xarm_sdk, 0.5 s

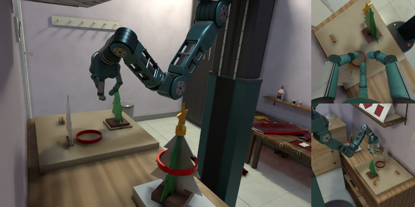R 499 -56 197, -15 -43 -89, -45 83 -33, 26, tips 0 -21 152, 18 11 152, -18 10 152. Base. Camera 760 683 402, -52 -80 -29, -85 53 7
arm.set_servo_cartesian([498.9, -55.8, 197.1, -159.9, -18.4, -158.3])
arm.set_gripper_position(147)
arm.move_thumb(0.0, -21.1, 152.3)
arm.move_index(18.4, 10.6, 152.4)
arm.move_middle(-18.2, 10.5, 152.3)
base.move(0.0, 0.0, 0.0)

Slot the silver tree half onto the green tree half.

arm.set_servo_cartesian([586.9, 22.4, 186.0, -161.0, -14.6, -158.3])
arm.move_thumb(0.0, -21.2, 152.2)
arm.move_index(18.3, 11.0, 152.4)
arm.move_middle(-18.1, 10.3, 152.2)
